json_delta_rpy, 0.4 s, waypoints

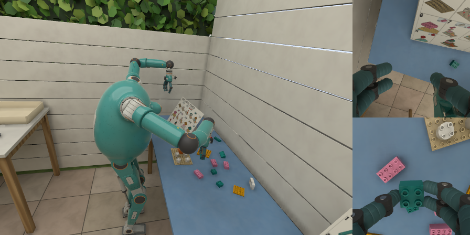R 439 -246 127, 1 1 -100, 33 94 1, 26, tips 0 -21 145, 12 22 146, -12 22 146. L 341 469 331, -1 0 -100, 30 -95 0, 50, tips 0 34 145, 12 -33 146, -12 -33 146. Base. Camera -20 -1117 827, 26 87 -42, 97 -24 9

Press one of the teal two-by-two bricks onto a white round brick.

{"right": {"position": {"x": -48.6, "y": 87.4, "z": -19.5}, "rotation": {"roll": -0.2, "pitch": 0.3, "yaw": 11.5}, "grip": 0.09, "thumb": {"thumb_x": 0.0, "thumb_y": 16.8, "thumb_z": -7.0}, "index": {"index_x": 0.0, "index_y": -12.6, "index_z": -4.4}, "middle": {"middle_x": 0.0, "middle_y": -13.6, "middle_z": -4.5}}, "left": {"position": {"x": 0.2, "y": 0.0, "z": -0.2}, "thumb": {"thumb_x": 0.0, "thumb_y": 0.3, "thumb_z": 0.0}, "index": {"index_x": 0.0, "index_y": -0.3, "index_z": 0.0}, "middle": {"middle_x": 0.0, "middle_y": -0.3, "middle_z": 0.0}}, "base": {"forward": 0.1, "left": 0.0, "turn_left": 0.0}}
